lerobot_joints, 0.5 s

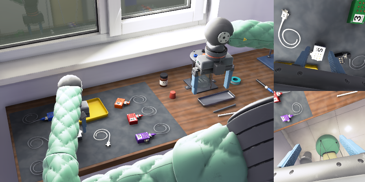R joints 70 26 -78 114 -106 99 -96, 640 40 278, 0 0 -100, 0 -100 0, 110. L joints 31 40 -26 80 46 -95 15, 817 498 44, 0 0 -100, -3 100 0, 52. Torso joints 797. Camera -219 558 951, 78 -23 -58, -28 -96 0
{"right_j1.pos": 69.9, "right_j2.pos": 26.4, "right_j3.pos": -78.1, "right_j4.pos": 113.7, "right_j5.pos": -106.0, "right_j6.pos": 99.4, "right_j7.pos": -95.9, "right_grip.pos": 100, "left_j1.pos": 30.7, "left_j2.pos": 40.3, "left_j3.pos": -26.2, "left_j4.pos": 80.0, "left_j5.pos": 46.4, "left_j6.pos": -95.1, "left_j7.pos": 14.7, "left_grip.pos": 47, "t1.pos": 796.7}

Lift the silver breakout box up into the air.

{"right_j1.pos": 69.9, "right_j2.pos": 26.4, "right_j3.pos": -78.1, "right_j4.pos": 113.8, "right_j5.pos": -106.0, "right_j6.pos": 99.4, "right_j7.pos": -95.9, "right_grip.pos": 100, "left_j1.pos": 30.2, "left_j2.pos": 39.3, "left_j3.pos": -26.8, "left_j4.pos": 77.6, "left_j5.pos": 45.2, "left_j6.pos": -92.3, "left_j7.pos": 13.7, "left_grip.pos": 47, "t1.pos": 796.7}
